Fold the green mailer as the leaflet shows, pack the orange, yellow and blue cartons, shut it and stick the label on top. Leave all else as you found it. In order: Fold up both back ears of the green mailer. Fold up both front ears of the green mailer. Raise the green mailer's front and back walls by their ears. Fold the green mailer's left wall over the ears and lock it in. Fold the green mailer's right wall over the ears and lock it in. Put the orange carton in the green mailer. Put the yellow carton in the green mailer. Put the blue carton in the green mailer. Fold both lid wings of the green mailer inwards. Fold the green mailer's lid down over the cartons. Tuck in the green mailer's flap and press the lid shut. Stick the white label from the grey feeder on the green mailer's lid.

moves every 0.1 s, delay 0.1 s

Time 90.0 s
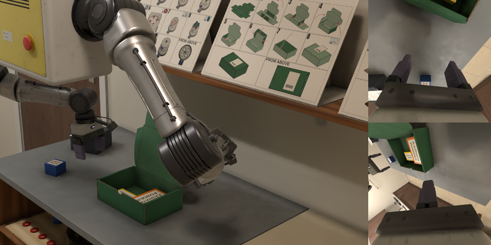C519 R502668610455577546553564444000e504605514 L423682693509599495439501421076e343622710

L455508531498494497500
L455508530498495497500
L456508530498495497500
L457508530497495497500
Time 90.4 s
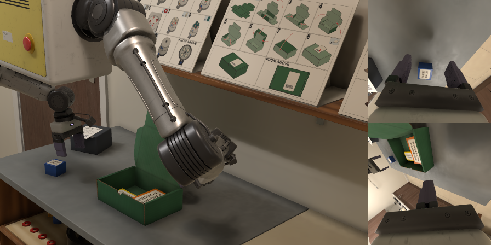C519 R502668610455577546553564444000e504605514 L405685706514599492446501416076e327605716

L463507525498495497500
L472505519499496498500
L484503510
hold
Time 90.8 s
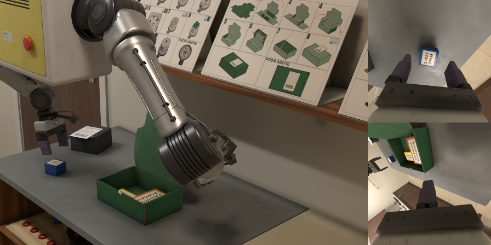C519 R502668610455577546553564444000e504605514 L391687715518598491451501413076e320590722

hold
hold
hold
hold
L500512499
